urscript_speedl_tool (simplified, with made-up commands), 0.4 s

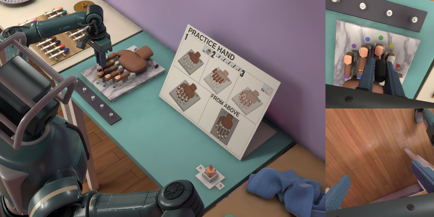R -110 1095 305, 0 100 0, -41 0 91, 110. L -269 1156 1386, -1 100 0, -64 -1 77, 18. Base. Camera 2045, -2 72 70, 100 3 0

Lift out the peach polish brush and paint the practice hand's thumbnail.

right: speedl(in_tool([0.000, 0.000, 0.000, 0.00, 0.00, 0.00]), a=5)
right: rq_move(0)
left: speedl(in_tool([0.008, 0.000, 0.005, 0.00, 0.00, 0.00]), a=5)
left: rq_move(237)
set_base([0.000, 0.000, 0.000])
